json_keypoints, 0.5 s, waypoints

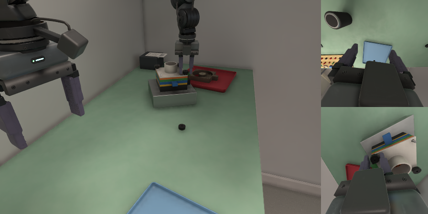R 309 -241 151, 0 0 -100, 89 45 0, 32. L 251 390 269, 0 0 -100, 0 -100 0, 94. Base. Camera -56 527 453, 47 -73 -50, -84 -54 -2
{"right": {"points": [309.0, -241.6, 270.7, 285.5, -252.8, 150.8, 331.7, -229.6, 150.7]}, "left": {"points": [251.2, 389.6, 388.7, 251.2, 332.7, 268.7, 251.1, 446.7, 268.7]}, "base": [0.0, 0.0, 0.000]}

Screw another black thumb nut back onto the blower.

{"right": {"points": [309.3, -240.9, 270.6, 309.4, -266.3, 150.5, 308.8, -214.6, 150.7]}, "left": {"points": [251.3, 389.7, 388.8, 251.3, 332.8, 268.7, 251.3, 446.8, 268.8]}, "base": [0.1, -0.1, 0.000]}
